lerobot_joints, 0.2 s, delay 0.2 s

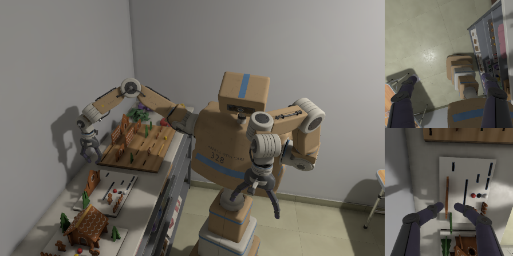R joints -23 132 -26 80 -39 46 -5, 280 -659 176, -1 0 -100, -29 96 1, 20, tips 0 -19 145, 0 18 146. L joints 155 -2 -145 73 -67 76 -124, 399 187 400, 0 0 -100, 0 -100 0, 126, tips 0 75 146, 0 -74 147. Torso joints 538. Base. Camera 1103 314 1094, -76 -39 -51, -47 88 3
{"right_j1.pos": -23.0, "right_j2.pos": 131.9, "right_j3.pos": -26.3, "right_j4.pos": 79.9, "right_j5.pos": -38.9, "right_j6.pos": 46.1, "right_j7.pos": -5.5, "right_grip.pos": 16, "right_thumb_x.pos": 0.0, "right_thumb_y.pos": -18.6, "right_thumb_z.pos": 145.4, "right_index_x.pos": 0.0, "right_index_y.pos": 18.0, "right_index_z.pos": 146.2, "left_j1.pos": 155.4, "left_j2.pos": -1.5, "left_j3.pos": -145.4, "left_j4.pos": 73.4, "left_j5.pos": -67.4, "left_j6.pos": 76.0, "left_j7.pos": -124.3, "left_grip.pos": 100, "left_thumb_x.pos": 0.0, "left_thumb_y.pos": 74.6, "left_thumb_z.pos": 146.0, "left_index_x.pos": 0.0, "left_index_y.pos": -74.1, "left_index_z.pos": 146.5, "t1.pos": 538.3, "forward.pos": 0.0, "left.pos": 0.0, "turn_left.pos": 0.0}

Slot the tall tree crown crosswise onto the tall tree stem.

{"right_j1.pos": -7.7, "right_j2.pos": 133.6, "right_j3.pos": -43.8, "right_j4.pos": 91.8, "right_j5.pos": -39.4, "right_j6.pos": 41.4, "right_j7.pos": -11.5, "right_grip.pos": 16, "right_thumb_x.pos": 0.0, "right_thumb_y.pos": -18.7, "right_thumb_z.pos": 145.4, "right_index_x.pos": 0.0, "right_index_y.pos": 18.1, "right_index_z.pos": 146.2, "left_j1.pos": 155.3, "left_j2.pos": -1.6, "left_j3.pos": -145.5, "left_j4.pos": 73.3, "left_j5.pos": -67.3, "left_j6.pos": 76.0, "left_j7.pos": -124.3, "left_grip.pos": 100, "left_thumb_x.pos": 0.0, "left_thumb_y.pos": 74.6, "left_thumb_z.pos": 146.0, "left_index_x.pos": 0.0, "left_index_y.pos": -74.1, "left_index_z.pos": 146.5, "t1.pos": 538.2, "forward.pos": 0.0, "left.pos": 0.0, "turn_left.pos": 0.0}
